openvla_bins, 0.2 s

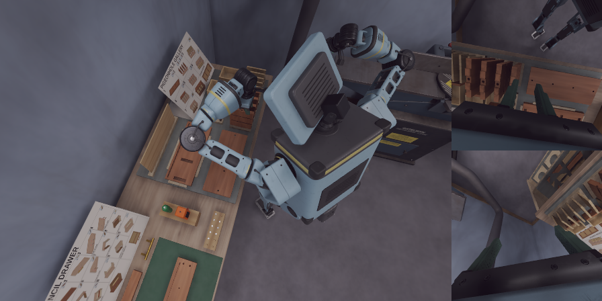R 475 -482 1121, -21 2 98, -84 51 -19, 110. L 111 -200 1036, 17 37 91, -33 90 -30, 34. Base. Camera 1182, -3 -38 -92

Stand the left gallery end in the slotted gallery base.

128 128 128 128 128 128 255 130 96 146 130 108 131 78 128 128 128
